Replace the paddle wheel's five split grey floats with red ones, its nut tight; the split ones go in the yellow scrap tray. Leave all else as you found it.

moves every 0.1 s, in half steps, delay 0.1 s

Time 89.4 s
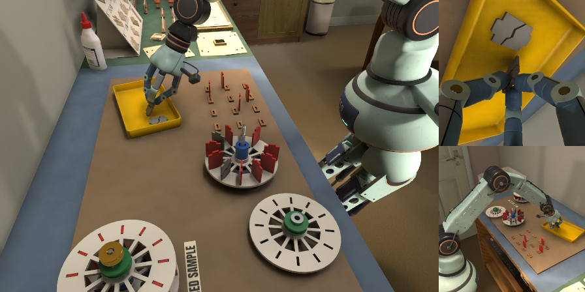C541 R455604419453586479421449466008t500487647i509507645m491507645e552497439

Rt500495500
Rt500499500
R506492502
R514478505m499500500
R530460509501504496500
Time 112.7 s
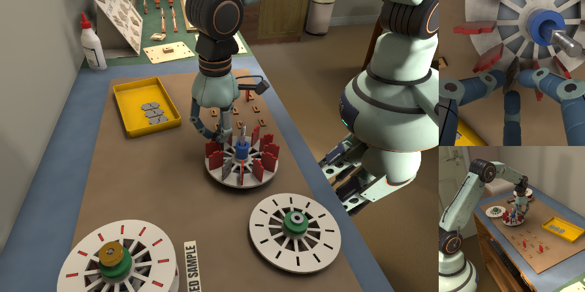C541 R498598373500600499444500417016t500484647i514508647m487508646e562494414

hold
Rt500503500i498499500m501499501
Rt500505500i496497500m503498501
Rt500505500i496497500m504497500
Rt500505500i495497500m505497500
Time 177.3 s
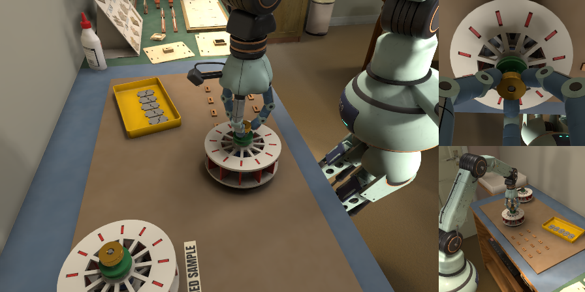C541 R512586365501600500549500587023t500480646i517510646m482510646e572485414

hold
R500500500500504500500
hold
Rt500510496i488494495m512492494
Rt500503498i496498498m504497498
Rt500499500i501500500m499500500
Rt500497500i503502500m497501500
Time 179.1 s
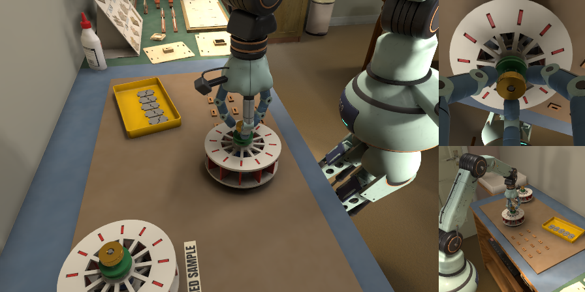C541 R512586365500600500472500596034t500475646i522512646m478512647e572485414

R500500500500382500500
R500500500501384498500
R500500500501384498500
R500500500498382499500
R500500500498382499500
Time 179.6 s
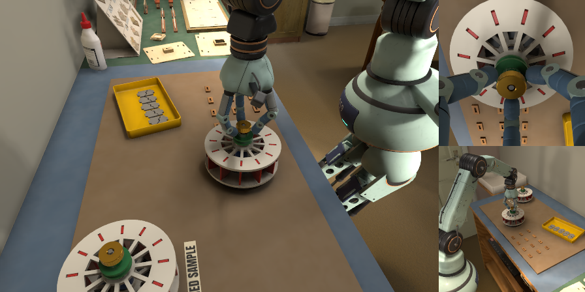C541 R512586365500600500402500517034t500475646i522512646m478512647e572485414

R500500500500380500500
R500500500500380500500
R500500500500382500500
R500500500501384498500
R500500500501380498500
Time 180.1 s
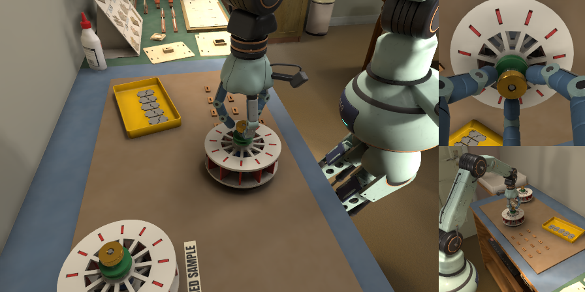C541 R512586365500600500441500419034t500475646i522512646m478512647e572485414

R500500500500382500500
R500500500498380499500
R500500500500384500500
R500500500500380500500
R500500500501382498500
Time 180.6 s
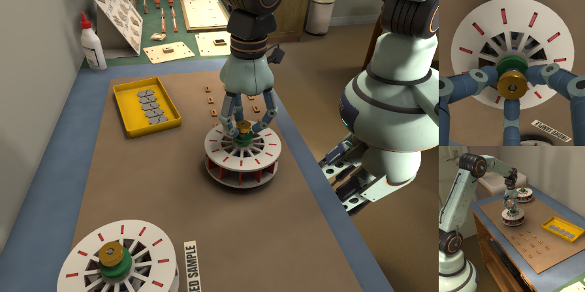C541 R512586365500600500546500411034t500475646i522512646m478512647e572485414

R500500500501380498500
R500500500500382500500
R500500500498380499500
R500500500498382499500
R500500500500392500500
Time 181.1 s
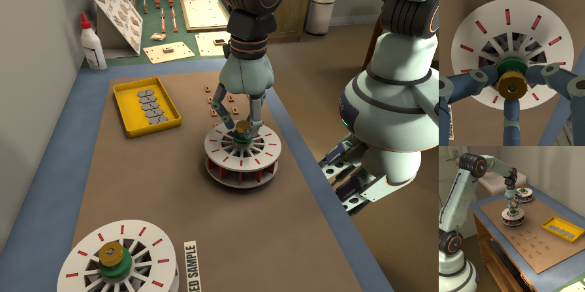C541 R512586365500600500600500503034t500475646i522512646m478512647e572485414

R500500500500430500500
R500500500500476500500
hold
hold
Rt500505500i496498500m505498500
hold
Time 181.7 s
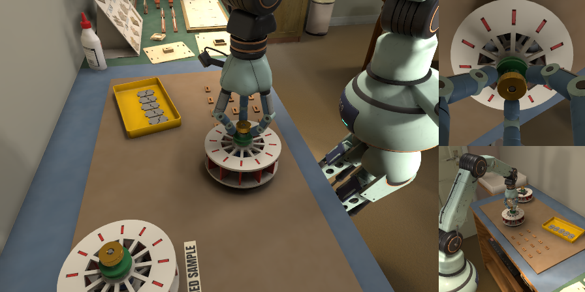C541 R512586365500600500590500544034t500475646i522512646m478512647e572485414

Rt500505500i496498500m505497500
Rt500505500i496498500m500500499
Rt500502499i497499499m504498498
Rt500507497i491495496m510494495
Rt500509496i488493494m514492494
hold
R500500500500508500500
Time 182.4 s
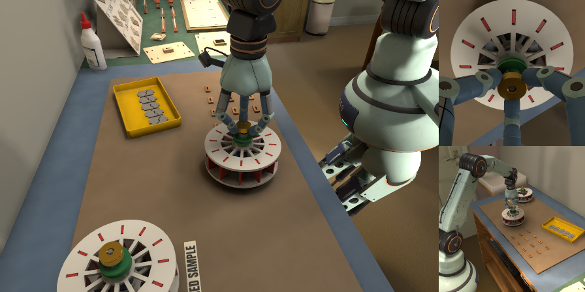C541 R512586365500600500590500543024t500480646i518510646m482511646e572485414

R500500500500548500500t500508496
R500500500500592500500
R500500500500614500500t500509496m512492494
R500500500500618500500t500510495i486494493m513491493
R500498500502618501500t500512495i484493492m515490492
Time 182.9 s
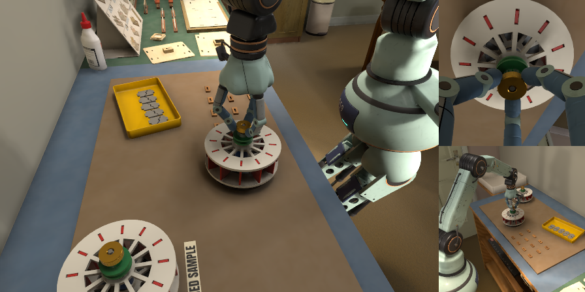C541 R512586365500600500594500466024t500480646i518509646m483511646e572485414

R500498500502620501500m515489491
R500500500500620500500
R500500500499618502500m515489492
R500500500502618501500
R500498500500620500500
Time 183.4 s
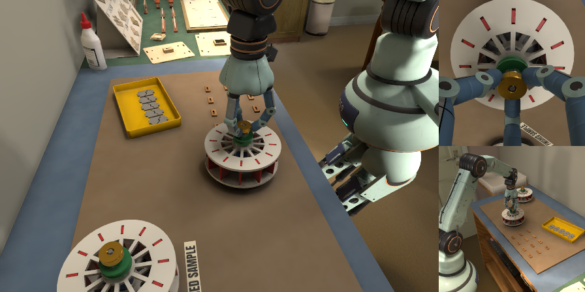C541 R512586365500600500521500402024t500481646i518509646m483511646e572485414

R500500500500618500500
R500500500500620500500
R500500500502620501500
R499500502502620501500
R499500502499620502500
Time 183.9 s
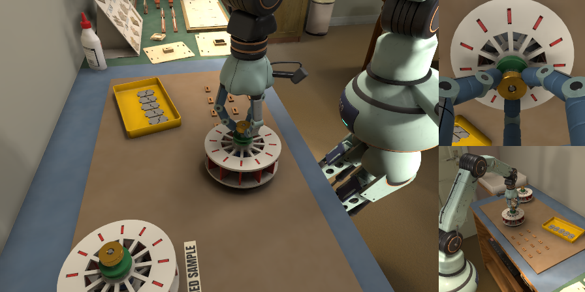C541 R512586365500600500422500438024t500480646i518509646m483510646e572485414

R499500502499620502500
R499500502500618500500
R500500500500616500500
R500500500502618501500
R499500502502618501500
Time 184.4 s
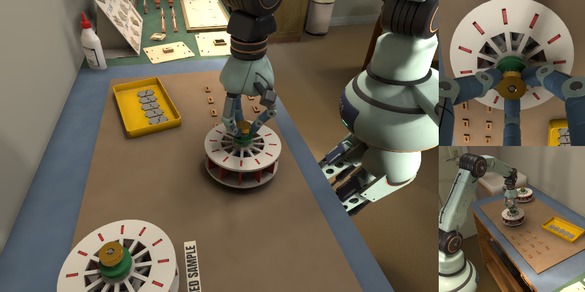C541 R512586365500600500410500543024t500480646i518509646m483510646e572485414

R499500502500620500500t500513494i483494491m514490492
R499500502500618500500
R499500502502618501500
R500500500502620501500
R500498500500618503500i485493492
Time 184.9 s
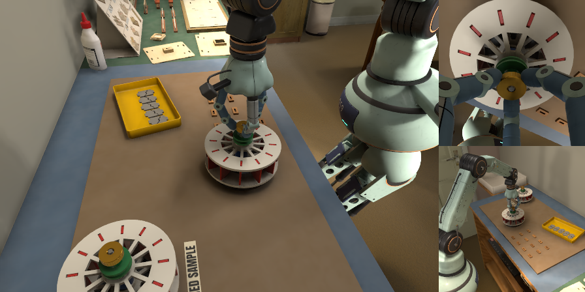C541 R512586365501600500498500600023t500480646i517510646m482510646e572485414

R502498501499612502500
R502500501500570500500
R500500500500526500500
hold
Rt500508496i490495495m511493495
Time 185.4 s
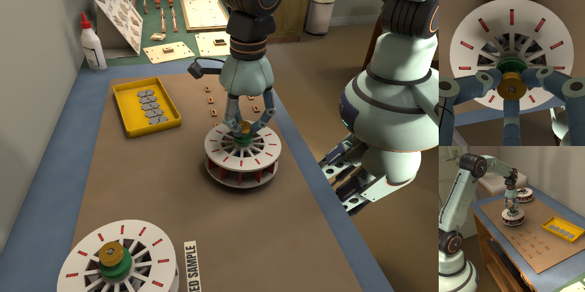C541 R512586365500600499559500580024t500481646i517510646m482510646e572485414

Rt500506497i492496496m508495496
Rt500502499i497499499m503498499
Rt500499500i501500500m499500500
Rt500497500i502501500m497501500
Rt500496500i503502500m497502500
hold
Rm498501500
Rt500499500i501501500m499501500
R500500500500492500500t500499500i501501500
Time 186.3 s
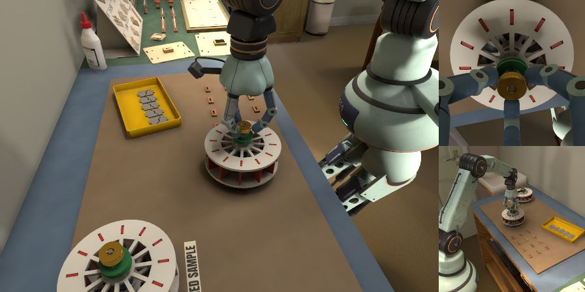C541 R512586365500600500559500581033t500475646i521512646m478512647e572485414

R500500500500450500500
R500500500500406500500
R500500500501388498500
R500500500501382498500
R500500500500382500500
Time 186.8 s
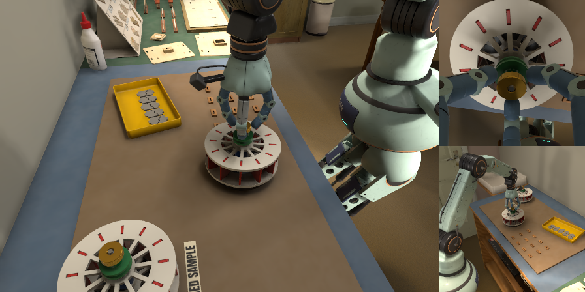C541 R512586365500600500493500600035t500474646i522513646m478513647e572485414

R500500500498382499500
R500500500498382499500
R499500502500380500500
R500498500500382500500
R500500500501380498500
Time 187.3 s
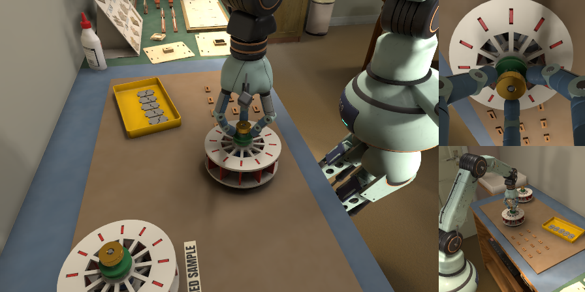C541 R512586365500600500408500539035t500474646i522513646m478513647e572485414

R500500500501382498500
R500500500498382499500
R500500500498382499500
R500500500500380500500
R500500500500380500500
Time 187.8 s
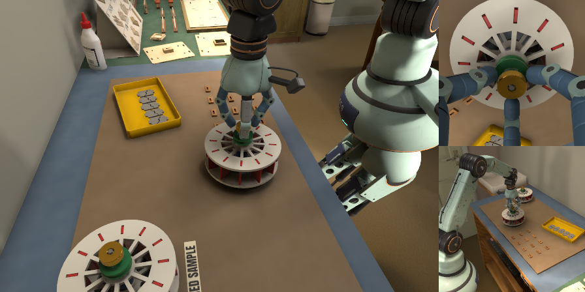C541 R512586365500600500425500434035t500474646i522513646m478513647e572485414

R500500500501382498500
R500500500501382498500
R500500500500384500500
R500500500498382499500
R500500500500380500500
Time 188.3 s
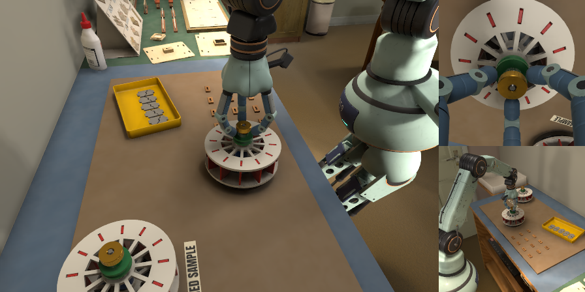C541 R512586365500600500526500403035t500474646i522513646m478513647e572485414

R500500500500382500500
R500500500500382500500
R500500500500380500500
R500500500501382498500
R500500500501382498500
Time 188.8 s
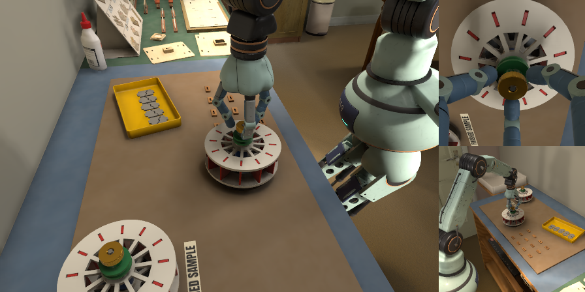C541 R512586365500600500598500481035t500474646i522513646m478513647e572485414

R500500500498388499500
R500500500498432499500
R500500500500476500500
hold
hold
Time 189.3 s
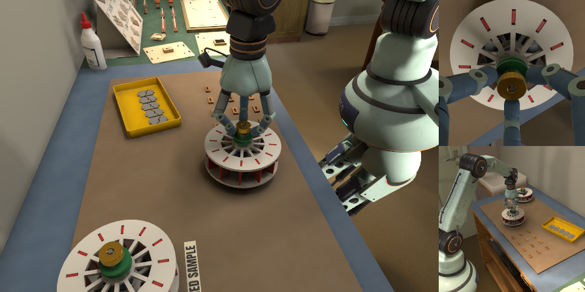C541 R512586365500600500590500544035t500474646i522513646m478513647e572485414

Rt500504501i497498501m505497500
hold
Rt500505500i496498500
Rt500506500i495497500m501499500
Rt500506500i495497500
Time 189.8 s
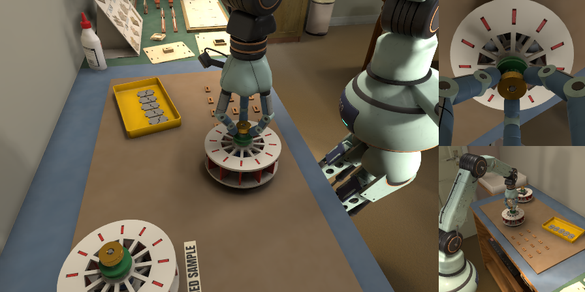C541 R512586365500600500590500544027t500480648i519511647m481511647e572485414

R500502500t500505498i494497497m507496497
R502506501t500512493i485491491m517490491
Rt500515491i481488487m522487487
Rt500517491i479488487m523487487
R500504500t500519490i478487486m525487485
R500504500t500521489i475486484m527486483
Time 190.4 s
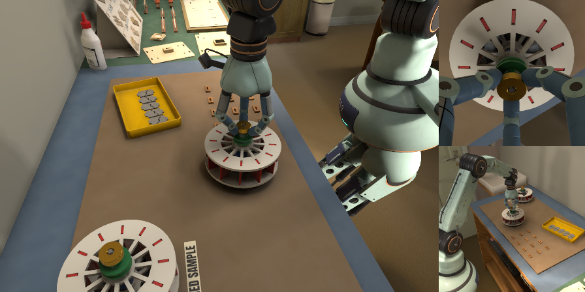C541 R512587365500600500590500544023t500481646i517510646m482510646e572485414

R500504500
R500506500
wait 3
R500506500500524500500
R500506500500568500500
R500504500500600500500
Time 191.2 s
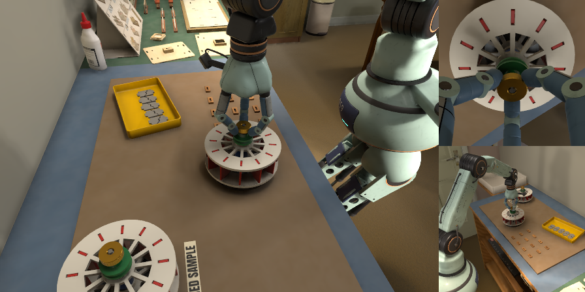C541 R512587365500600500595500531023t500481646i517509646m483511646e572485414

R500506500502610501500
R500506500502612501500m525484484
R500506500500610500500
R500506500500612500500
R500506500500610500500
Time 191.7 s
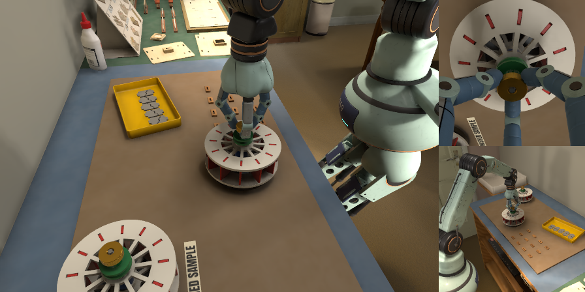C541 R512587365500600500576500435023t500481646i517509646m483510646e572485414

R500506500500612500500
R500506500500610500500
R500506500500610500500
R500506500500610500500i474488484m525484484
R500504500502612501500
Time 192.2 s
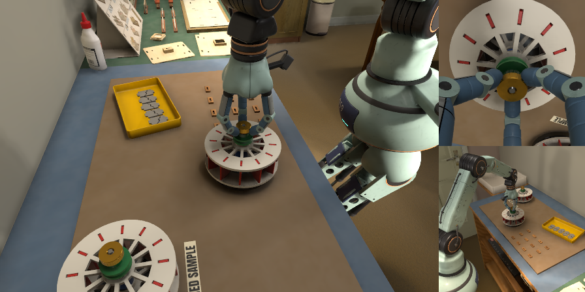C541 R512587365500600500483500401023t500481646i517509646m483510646e572485414

R498506499502610501500
R498506499500612500500
R499506502500612500500
R499506502500610500500
R499506502500612500500
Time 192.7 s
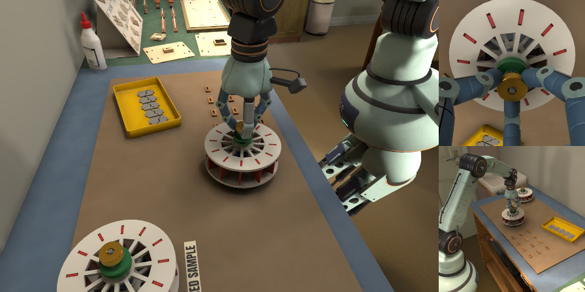C541 R512587365500600500407500464023t500481646i517510646m483510646e572485414

R499506502500612500500
R499506502502612501500
R499506502502612501500
R499504502500612500500
R499506502500610500500
